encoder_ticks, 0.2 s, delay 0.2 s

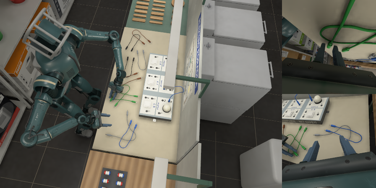R joints 100 92 -123 137 -146 31 51, 420 -279 167, 74 30 -61, 38 -93 -1, 60. L joints 68 28 -101 92 -68 43 111, 372 -36 22, -26 -66 -71, 92 -38 2, 23. Torso joints 409. Base. Camera 683 -779 1572, -5 47 -88, 99 17 3
3191,3099,653,3607,384,2406,2627,60,2822,2368,904,3100,1276,2536,3316,23,409,0,0,2048

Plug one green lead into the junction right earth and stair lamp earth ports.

3191,3099,653,3605,385,2405,2626,60,2809,2361,903,3083,1277,2534,3301,23,409,0,0,2048
